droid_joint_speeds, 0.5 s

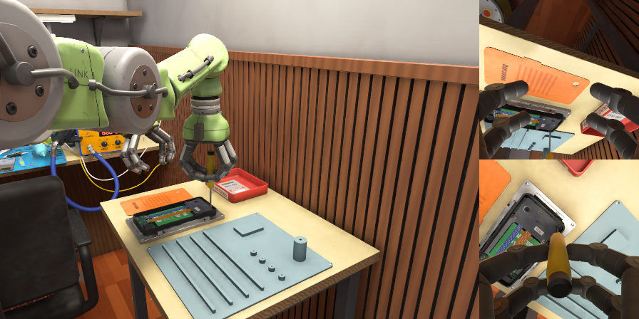R joints -34 18 47 34 137 124 -134, 519 100 922, 0 0 -100, 58 -81 0, 11, tips 19 -14 130, 18 13 131, -18 6 130, -18 -6 130. L joints 30 10 27 69 148 145 -67, 506 323 895, 9 -42 -90, 98 22 0, 60, tips 18 38 138, 18 -38 139, -18 -39 139, -18 38 139. Torso joints 769. Base. Camera 116 -478 1218, 61 72 -34, 76 -65 0

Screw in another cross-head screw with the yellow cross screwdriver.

[-0.07, 0.12, -0.28, 0.23, -0.06, 0.10, 1.75, 1.00, 0.000, 0.000, 0.000, 0.000, 0.000, 0.000, 0.000, 0.000, 0.000, 0.000, 0.000, 0.000, 0.00, 0.00, 0.00, 0.00, 0.00, 0.00, 0.00, 0.52, 0.000, 0.000, 0.000, 0.000, 0.000, 0.000, 0.000, 0.000, 0.000, 0.000, 0.000, 0.000, 0.000, 0.000, 0.000, 0.000]
